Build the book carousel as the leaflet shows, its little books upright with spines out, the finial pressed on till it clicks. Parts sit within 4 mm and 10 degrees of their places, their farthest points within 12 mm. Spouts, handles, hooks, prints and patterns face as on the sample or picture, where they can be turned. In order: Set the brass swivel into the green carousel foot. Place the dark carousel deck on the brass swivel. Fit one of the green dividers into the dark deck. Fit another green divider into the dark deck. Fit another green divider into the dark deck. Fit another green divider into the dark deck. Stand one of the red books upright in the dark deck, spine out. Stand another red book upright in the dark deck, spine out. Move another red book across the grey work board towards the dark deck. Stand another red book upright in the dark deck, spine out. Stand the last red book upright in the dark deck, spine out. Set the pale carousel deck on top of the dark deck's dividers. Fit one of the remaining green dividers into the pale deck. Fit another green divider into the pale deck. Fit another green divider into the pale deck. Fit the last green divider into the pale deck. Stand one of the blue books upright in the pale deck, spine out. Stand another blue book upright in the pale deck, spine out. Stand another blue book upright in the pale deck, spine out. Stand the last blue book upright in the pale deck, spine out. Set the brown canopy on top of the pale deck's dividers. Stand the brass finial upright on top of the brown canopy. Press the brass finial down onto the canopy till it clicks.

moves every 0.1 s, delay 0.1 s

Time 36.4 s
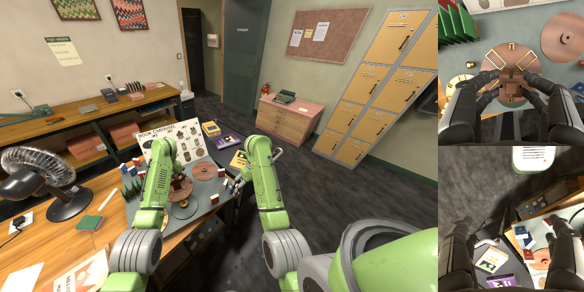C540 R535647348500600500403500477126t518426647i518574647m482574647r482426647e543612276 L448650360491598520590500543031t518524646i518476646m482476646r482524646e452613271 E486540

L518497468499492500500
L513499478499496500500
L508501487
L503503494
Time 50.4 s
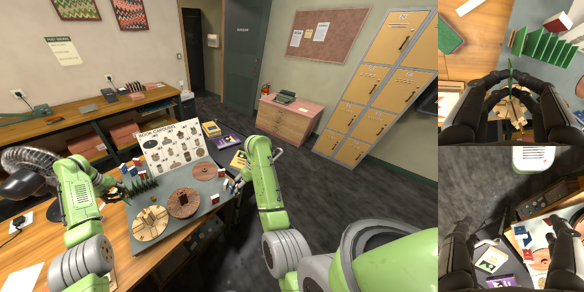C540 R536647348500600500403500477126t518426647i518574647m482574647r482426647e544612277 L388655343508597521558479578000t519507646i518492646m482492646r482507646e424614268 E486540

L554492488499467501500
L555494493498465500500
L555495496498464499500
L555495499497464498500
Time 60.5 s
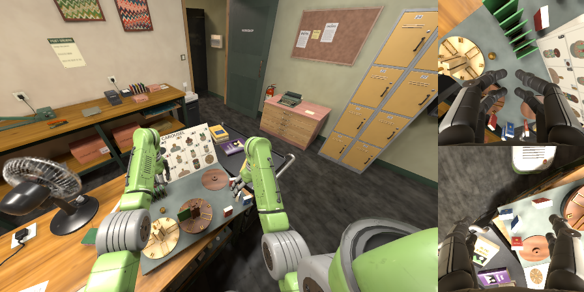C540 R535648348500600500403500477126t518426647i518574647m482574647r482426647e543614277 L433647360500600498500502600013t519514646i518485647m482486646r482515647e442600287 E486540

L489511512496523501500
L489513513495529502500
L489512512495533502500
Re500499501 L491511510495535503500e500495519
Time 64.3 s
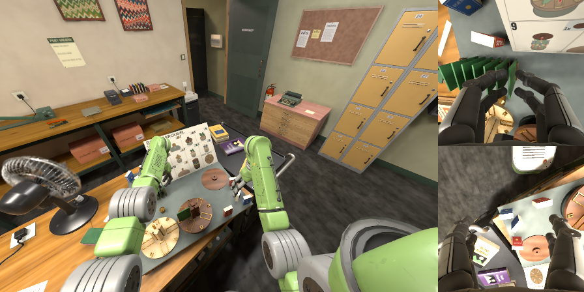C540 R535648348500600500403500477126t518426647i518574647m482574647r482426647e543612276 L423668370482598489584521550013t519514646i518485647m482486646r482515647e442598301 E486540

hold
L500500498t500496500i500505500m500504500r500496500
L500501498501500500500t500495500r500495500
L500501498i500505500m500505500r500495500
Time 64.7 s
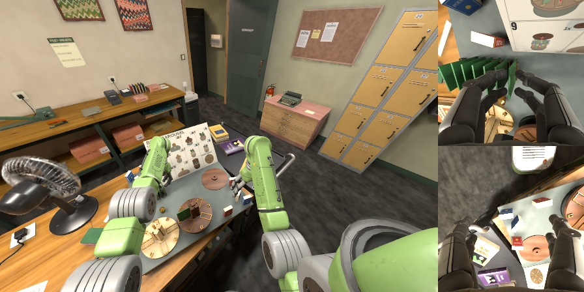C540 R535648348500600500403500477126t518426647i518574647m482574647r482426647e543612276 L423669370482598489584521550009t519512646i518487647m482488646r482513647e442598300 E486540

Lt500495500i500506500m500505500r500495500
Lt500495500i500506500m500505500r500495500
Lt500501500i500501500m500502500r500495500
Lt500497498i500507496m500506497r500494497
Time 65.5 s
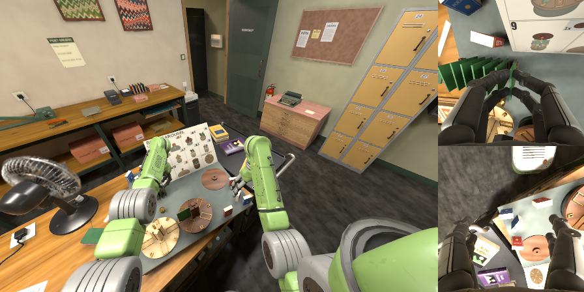C540 R535648348500600500403500477126t518426647i518574647m482574647r482426647e543612276 L423667370482598490584521550000t519508646i518493646m482493646r482508646e442598300 E486540

L501484497i500516492
L505487495
L510488492
L520488486500500500500
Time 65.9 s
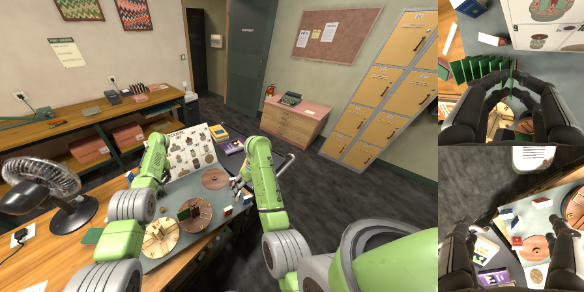C540 R535648348500600500403500477126t518426647i518574647m482574647r482426647e543612276 L424661370482598490584521550000t519507646i518493646m482493646r482507646e443597298 E486540

L529486481502500499500
L536484477503500498500
L540484474504500497500
L542485472504500497500
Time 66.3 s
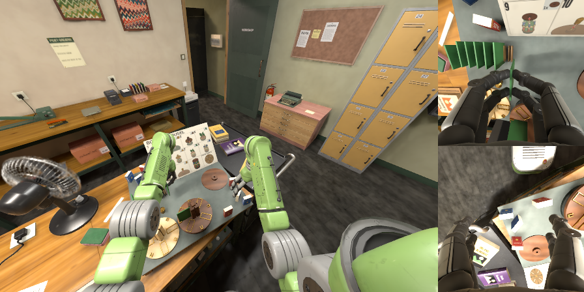C540 R535648348500600499403500477126t518426647i518574647m482574647r482426647e543612276 L437655362484598494584517551000t519507646i518493646m482493646r482507646e449601286 E486540

L542488472504500497500
L541492473504500497500
L538497475503500497500
L533500478502500498500
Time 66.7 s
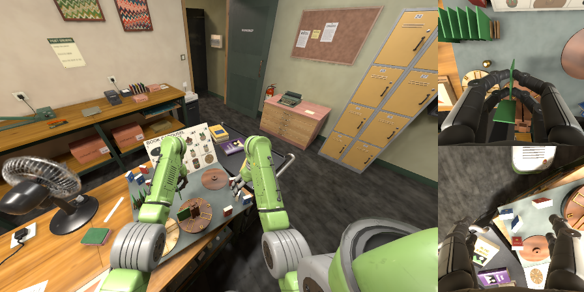C540 R535648348500600500403500477126t518426647i518574647m482574647r482426647e543612277 L454651351488599501585510552000t519507646i518493646m482493646r482507646e455606274 E486540

L526501482
L517503488
L509505493
L503505497
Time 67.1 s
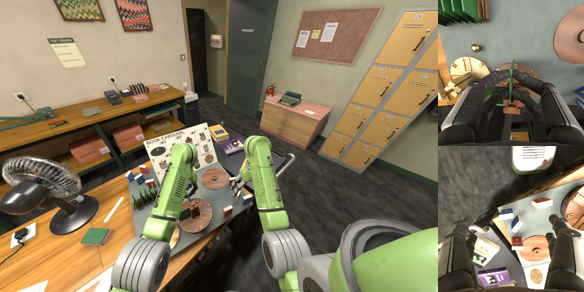C540 R535648349500600500403500477126t518426647i518574647m482574647r482426647e543612277 L464652345489599502585509552000t519507646i518493646m482493646r482507646e457608270 E486540

L500505499
L499503499
hold
L500500498
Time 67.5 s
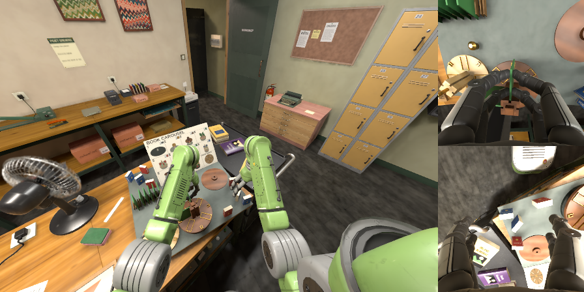C540 R535648348500600500403500477126t518426647i518574647m482574647r482426647e543612277 L465654345489599502585508552000t519507646i518493646m482493646r482507646e458608269 E486540

hold
hold
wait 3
L499499499
hold
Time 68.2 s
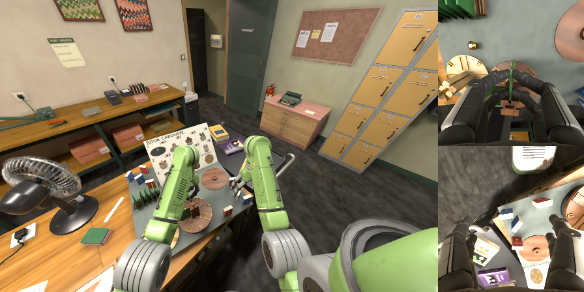C540 R535648348500600500403500477126t518426647i518574647m482574647r482426647e543612277 L465654345489599502585508552000t519507646i518493646m482493646r482507646e457609269 E486540

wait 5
L500499499499500500500
L500498498498499500500
L500498497
L501499496
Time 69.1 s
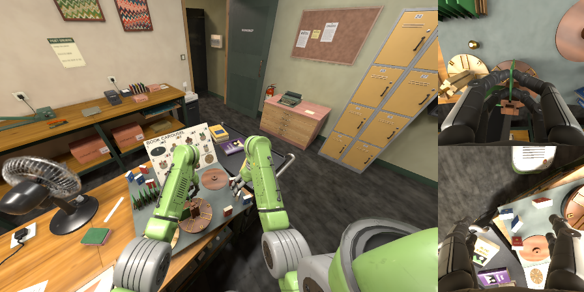C540 R535648348500600500403500477126t518426647i518574647m482574647r482426647e543612277 L465654345489599500585509552000t519507646i518493646m482493646r482507646e458608270 E486540

L502500495
L502499495
L501499496499500500500
L500499497498500499500
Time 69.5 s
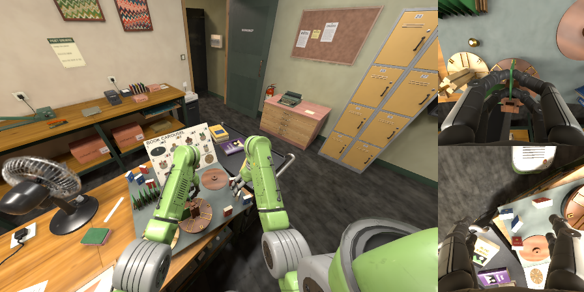C540 R535648348500600500403500477126t518426647i518574647m482574647r482426647e543612277 L466654343489599500585510552000t519507646i518493646m482493646r482507646e458608269 E486540

L500499498497500498500
L500499499497500498500
L499500499498500498500
L499500499498500499500
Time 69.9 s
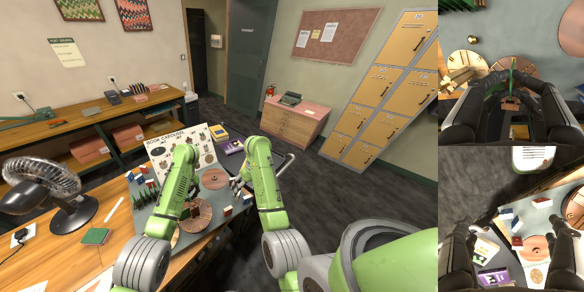C540 R535648348500600500403500477126t518426647i518574647m482574647r482426647e543612277 L466654343491600496585510552000t519507646i518493646m482493646r482507646e457606271 E486540

L499499499498500499500
L500500499498500499500
L500502498
L500503499
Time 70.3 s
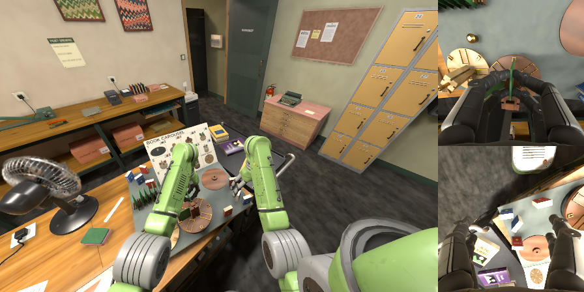C540 R535648348500600500403500477126t518426647i518574647m482574647r482426647e543612277 L466654343492599493585510552000t519507646i518493646m482493646r482507646e457605272 E486540

L499504498
L499503498
L499503499
L500504499501500500500
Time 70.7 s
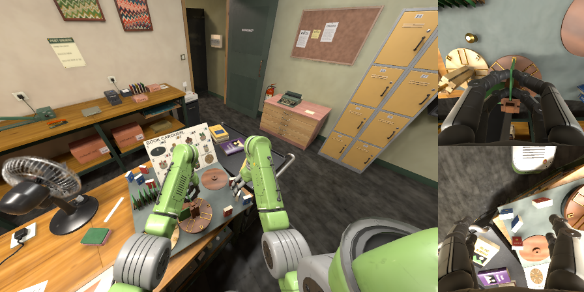C540 R535648348500600500403500477126t518426647i518574647m482574647r482426647e543612277 L466656343493599493585510552000t519507646i518493646m482493646r482507646e457607272 E486540

L500503499
hold
hold
Lt500495498i500508497m500508497r500492497
Lt500501500i500501500m500501500r500499500
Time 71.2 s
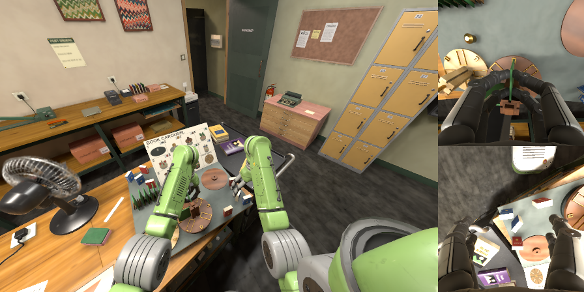C540 R535648349500600500403500477126t518426647i518574647m482574647r482426647e543612277 L466657343492600494585510552000t519508646i518492646m482492646r482508647e457607272 E486540

Li500499500m500499500r500501500
Lt500501500i500498500m500498500r500501500
Lt500502500i500498500r500502500
Lt500503500i500497500m500497500r500503500
Lt500503500i500497500m500497500r500504500
Li500496500m500497500
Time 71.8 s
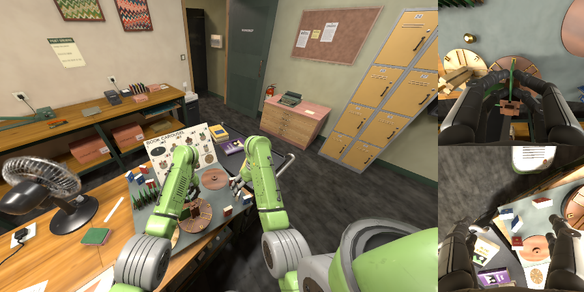C540 R535648349500600500403500477126t518426647i518574647m482574647r482426647e543612277 L466657343492600494585510552006t519511646i518489647m482489646r482511647e457607272 E486540

Lt500502500
Lm500498500
L500500498r500501500
hold
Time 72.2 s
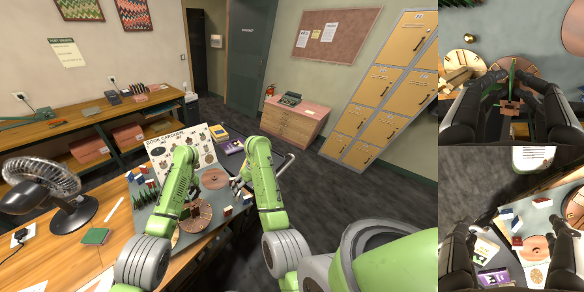C540 R535648348500600500403500477126t518426647i518574647m482574647r482426647e543612277 L466657343492600494585510552011t519514646i518486647m482486646r482513647e457608272 E486540

hold
hold
L499491499
L499482499500499500500
L497481501500495500500
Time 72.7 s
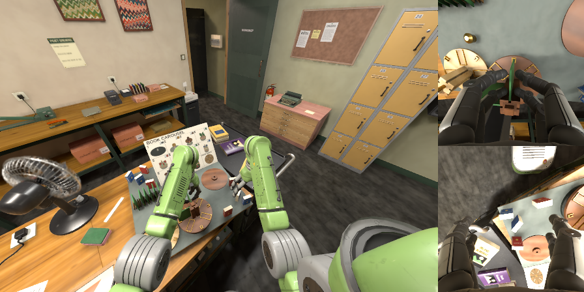C540 R535648348500600500403500477126t518426647i518574647m482574647r482426647e543612277 L466656343493600494585510552012t519514646i518486647m482486646r482514647e457607272 E486540

L495484502501489499500
L489485506502480499500
L483485508502473498500e492491509
L480488510502468498500e490490509
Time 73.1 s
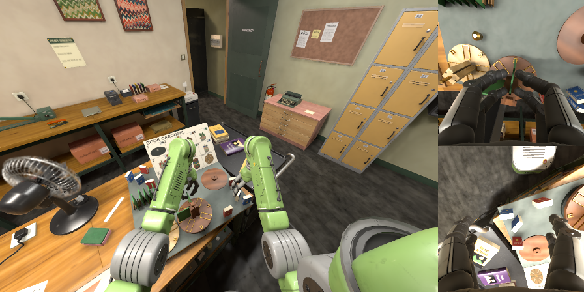C540 R535648348500600500403500477126t518426647i518574647m482574647r482426647e543612277 L462648345495600494572508569012t519514646i518486647m482486646r482514647e455602275 E486540

L478491510503465498500e489495508
L478495509503464499500
L478497508504464499500
L479499508504464500500e491506504
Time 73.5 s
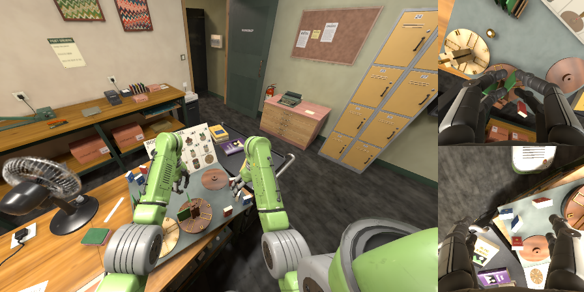C540 R535648348500600500403500477126t518426647i518574647m482574647r482426647e543613276 L454645350500600497529503596012t519514646i518486647m482486646r482514647e451603277 E486540

L480501508504464500500
L481502508504464500500
L481504507503464501500
L481504507503464502500
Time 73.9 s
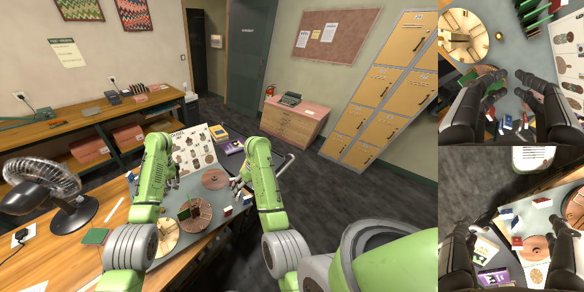C540 R535648348500600500403500477126t518426647i518574647m482574647r482426647e543613277 L445646354501600503476498597012t519514646i518486647m482486646r482514647e447607279 E486540

L481504507503464502500
L482504507503464503500
L482505507503464503500
L481505507503464503500
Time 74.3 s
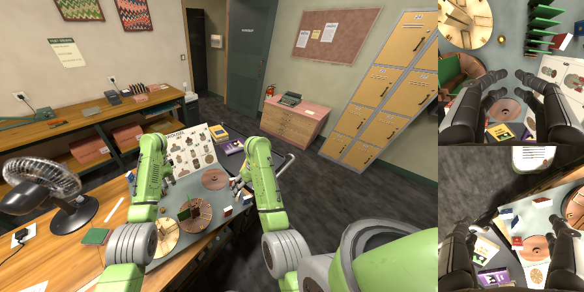C540 R535648348500600500403500477126t518426647i518574647m482574647r482426647e543613276 L437648358495600505430493571012t519514646i518486647m482486646r482514647e446611282 E486540

L481505507502464503500
L481505507501464504500
L481505508501464504500
L480507508501464504500
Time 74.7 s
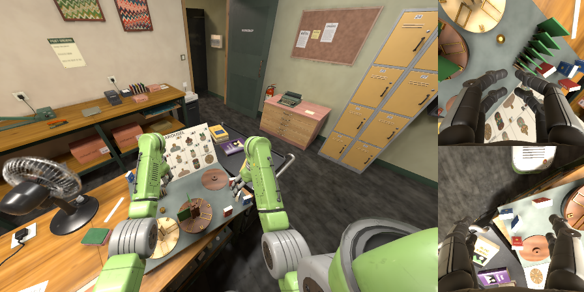C540 R535648348500600500403500477126t518426647i518574647m482574647r482426647e543613276 L429651362488599503404488526012t519514646i518486647m482486646r482514647e444612287 E486540

L480509508501464504500
L482513507500465504500
L486515506500468503500
L490516504500473503500
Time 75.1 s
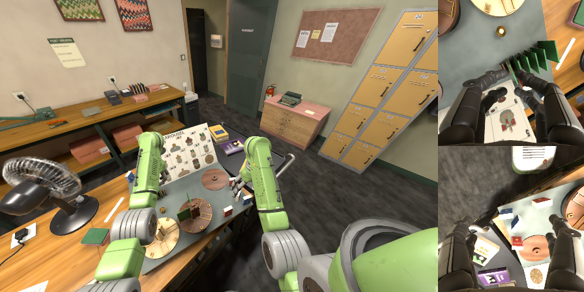C540 R535648348500600500403500477126t518426647i518574647m482574647r482426647e543613276 L421656365483598495405482475012t519514646i518486647m482486646r482514647e441611294 E486540

L495514501500479502500
L498511499500487501500
L500508499500494501500
L500506498
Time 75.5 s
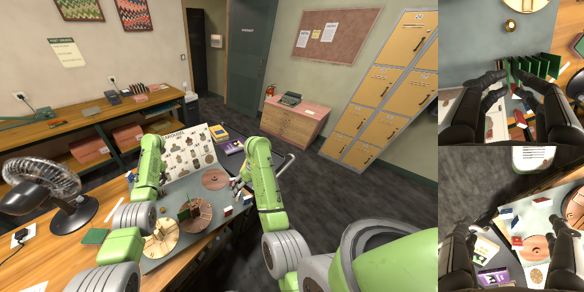C540 R535648348500600500403500477126t518426647i518574647m482574647r482426647e543613276 L419661366483598489415480452012t519514646i518486647m482486646r482514647e440610296 E486540

L500504498500499500500
L500502498
L500500499
hold
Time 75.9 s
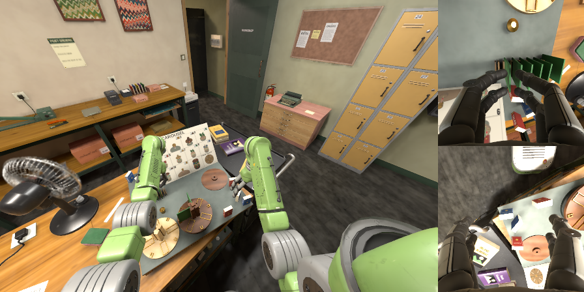C540 R535648348500600500403500477126t518426647i518574647m482574647r482426647e543613276 L419664366482598489416479450012t519514646i518486647m482486646r482514647e440611297 E486540

hold
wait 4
L500503499501500500500
L500506499501499500500
L500508498501499501500
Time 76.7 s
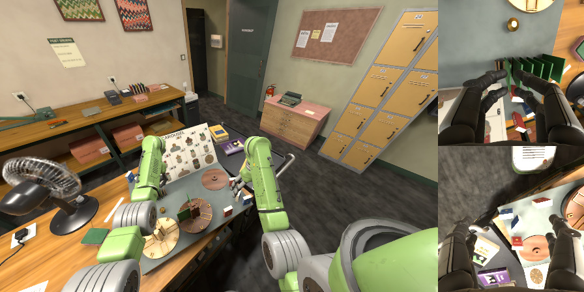C540 R535648348500600500403500477126t518426647i518574647m482574647r482426647e543613276 L419664366482598489416479450012t519514646i518486647m482486646r482514647e440611297 E486540

L500508498
L501508498
L500505499
L500503499
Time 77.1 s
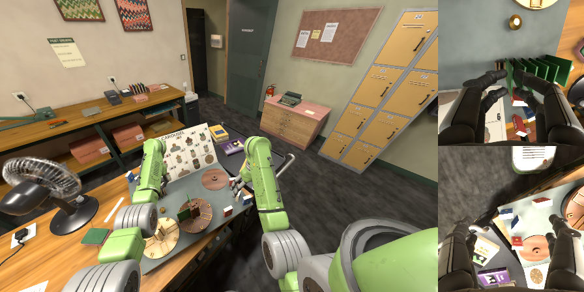C540 R535648348500600500403500477126t518426647i518574647m482574647r482426647e543613276 L419668366482598490417479449012t519514646i518486647m482486646r482514647e441613296 E486540

hold
hold
hold
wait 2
L500498497
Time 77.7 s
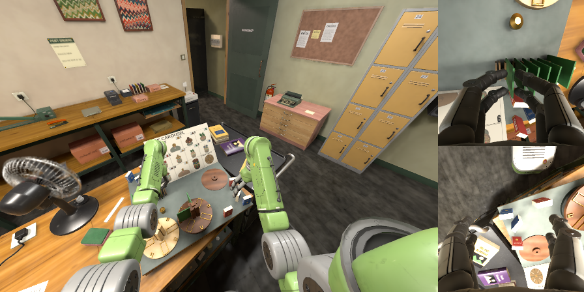C540 R535648348500600500403500477126t518426647i518574647m482574647r482426647e543613276 L419669367482598490417479449012t519514646i518486647m482486646r482514647e441613296 E486540

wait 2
L500499499
hold
Lt500498500i500503500m500502500r500497500
L501501499t500496500i500505500m500505500r500494500
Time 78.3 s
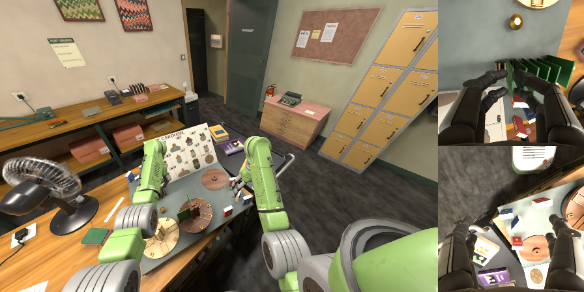C540 R535648348500600500403500477126t518426647i518574647m482574647r482426647e543613276 L419669366482598490417479449011t519513646i518486647m482486646r482514647e441613296 E486540

L500502499i500505500
Lt500496500i500505500m500505500r500494500
Lt500496501i500505500m500505500r500494500
Lt500496500i500503500m500505500r500499499
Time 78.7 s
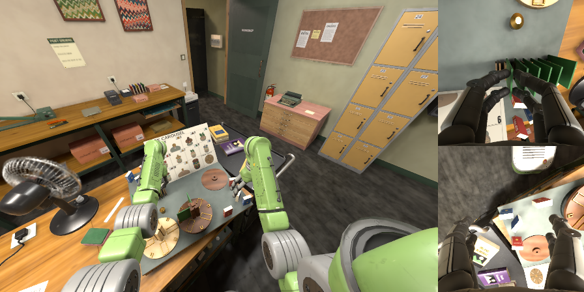C540 R535648348500600500403500477126t518426647i518574647m482574647r482426647e543613276 L419670367482598490417479449002t519509647i518491647m482491647r482508648e441613296 E486540

Lt500498499i500505498m500504498r500495497
Lt500494496i500511494m500510494r500488494
L500499498t500490494i500517491m500516491r500482491
L500492499r500482491
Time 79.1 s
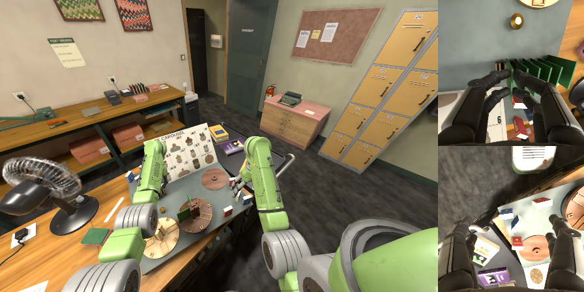C540 R535648348500600500403500477126t518426647i518574647m482574647r482426647e543613276 L419670366482598490417479449000t519508646i518493646m482492646r482508647e441613296 E486540

L500485499t500490495m500515493
L500482498500500499500r500483492
L501484497500499499500
L506486498500497500500
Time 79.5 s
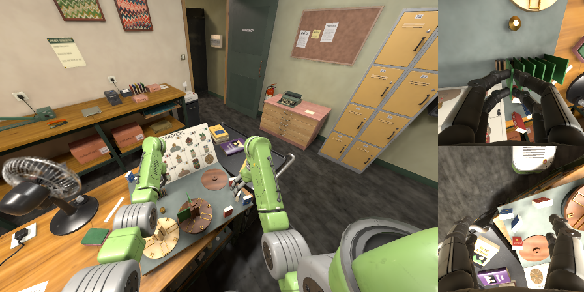C540 R535648348500600500403500477126t518426647i518574647m482574647r482426647e543613276 L419663366483598490417480448000t519508646i518493646m482492646r482507646e440612296 E486540

L514489498501494500500
L525489496503488499500
L536487494505481498500
L544485493508474497500
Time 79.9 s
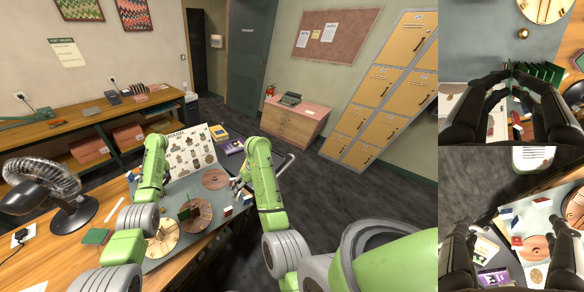C540 R535648348500600500403500477126t518426647i518574647m482574647r482426647e543613276 L429659365486599491427484434000t519508646i518493646m482492646r482507646e444612295 E486540

L548485492509470495500
L549487490507468493500e515504489
L549489488505467492500e514499489
L548491486503466491500e513499488
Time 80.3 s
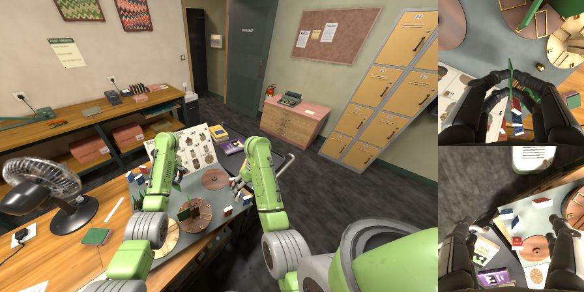C540 R535649348500600500403500477126t518426647i518574647m482574647r482426647e543613276 L450653362496600499464497407000t519508646i518493646m482492646r482507646e451615290 E486540

L547493484502466491500e513501487
L547494482500466492500e513501486
L546495479497466494500e514500486
L542496474495468496500e513497485
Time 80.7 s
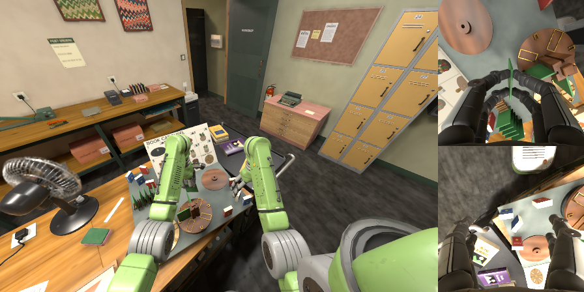C540 R535649348500600500403500477126t518426647i518574647m482574647r482426647e543613276 L471651355507600500513499401000t519508646i518493646m482492646r482507646e457616283 E486540

L537498470494472497500e511496482
L527500469495477498500e508498480
L517502472497483500500e504502481
L509504480498489500500
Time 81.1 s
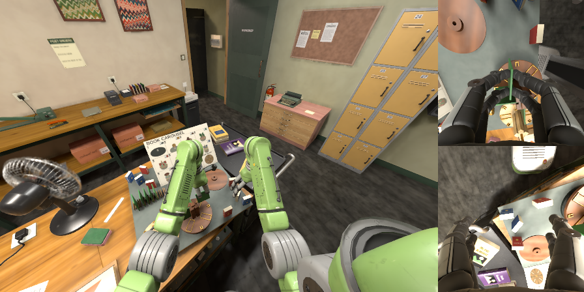C540 R535649348500600500403500477126t518426647i518574647m482574647r482426647e543613277 L483651343510599497546493411000t519508646i518493646m482492646r482507646e460615274 E486540

L504506487499493500500
L500507494
L499506498
hold
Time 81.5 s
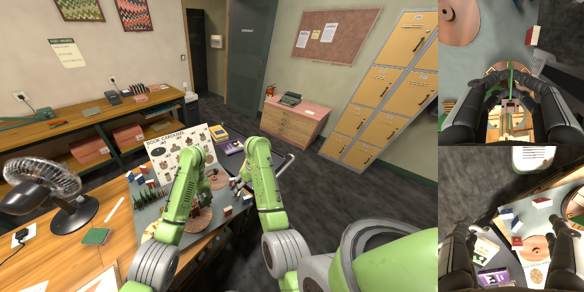C540 R535649349500600500403500477126t518426647i518574647m482574647r482426647e543613277 L484654340510599497551492414000t519508646i518493646m482492646r482507646e460618272 E486540

L500501499
hold
hold
hold
hold
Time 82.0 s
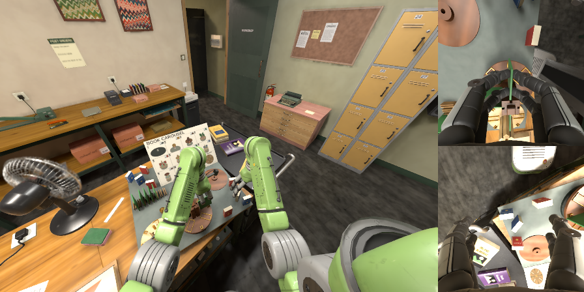C540 R535649348500600500403500477126t518426647i518574647m482574647r482426647e543613277 L484654340510599497551492414000t519508646i518493646m482492646r482507646e460619272 E486540

hold
L499499499
L499499499
hold
L499500499
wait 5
L499499498500499500500
L499499496500498500500
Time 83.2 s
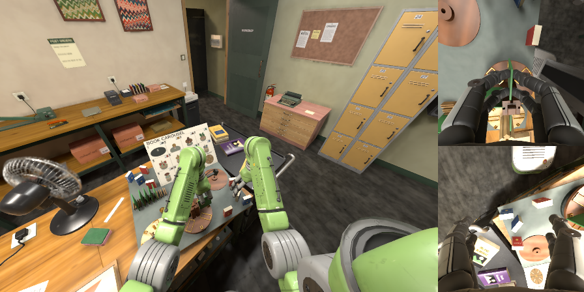C540 R535649348500600500403500477126t518426647i518574647m482574647r482426647e543613277 L484654340510599497551492414000t519508646i518493646m482492646r482507646e460619272 E486540

L499499496500497500500r500485493
L499499497
L498499498
L497499497
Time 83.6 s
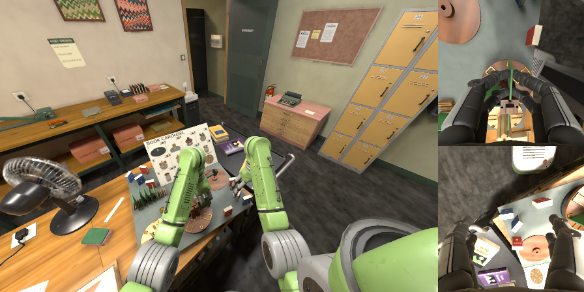C540 R535649348500600500403500477126t518426647i518574647m482574647r482426647e543613277 L484654340510599497554492416000t519508646i518493646m482492646r482507646e460619271 E486540

L496499497
L496499497
L497499497499500501500
L498499497498500502500
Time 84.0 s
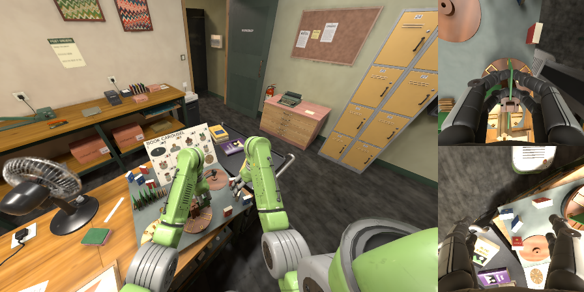C540 R535649348500600500403500477126t518426647i518574647m482574647r482426647e543613277 L482654339510599497554492416000t519508646i518493646m482492646r482507646e460619270 E486540

L499499498498501503500
L500500499499500503500
L500500499499500503500
L500500499499500503500
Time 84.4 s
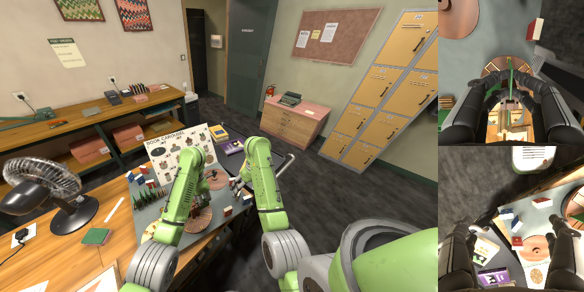C540 R535649348500600500403500477126t518426647i518574647m482574647r482426647e543613277 L482654339506600494554492416000t519508646i518493646m482492646r482507646e461617271 E486540

L500499499499500502500
L499500498499500502500
L499501498499500501500
L500503498
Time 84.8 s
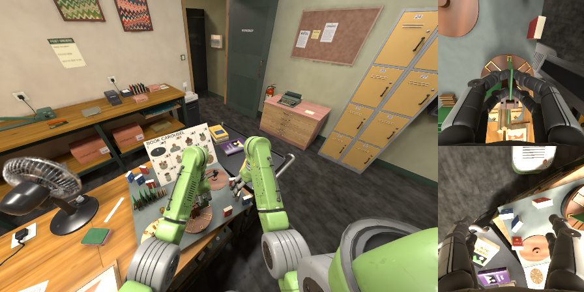C540 R535649348500600500403500477126t518426647i518574647m482574647r482426647e543613277 L482655339503600493554492416000t519508646i518493646m482492646r482507646e461615272 E486540

L499504499
L499504499
L499504498
L499504498501500499500
